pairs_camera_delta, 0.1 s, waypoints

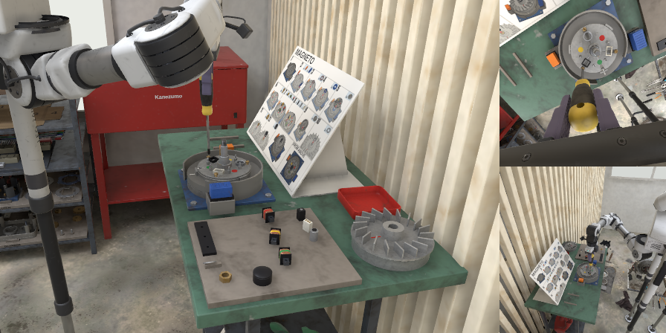R -97 -182 1076, -4 90 43, -1 43 -90, 31. Base. Camera 519, 2 -90 -43

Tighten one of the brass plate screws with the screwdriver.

position x=-1 y=+0 z=+0 rotation rx=+0.3 ry=-15.6 rz=-7.4 grip=-7 | base forward=+0 left=+0 turn_left=+0.0
